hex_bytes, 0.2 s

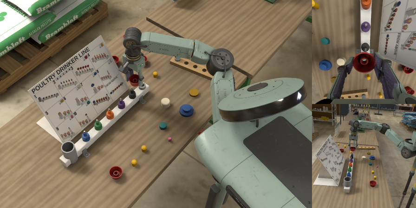R -92 1370 1190, 0 100 0, -78 0 63, 52. Base. Camera 1528, 0 79 61, 100 0 0

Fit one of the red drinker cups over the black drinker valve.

8BC839845800800800A50800800800
